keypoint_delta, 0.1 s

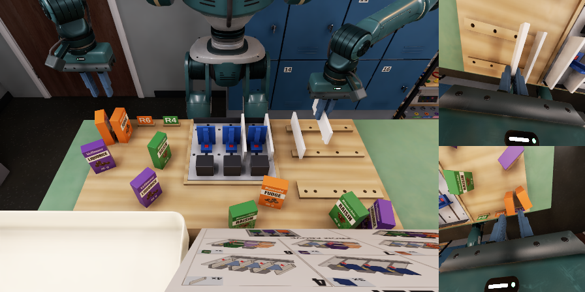R -306 403 530, 0 100 1, -100 0 1, 26. L 276 481 519, 0 100 0, -100 0 1, 7. Base. Camera 1447, -1 76 65, 100 1 0

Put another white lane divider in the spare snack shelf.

R500500500 L477448499507500500493500500 B500500500
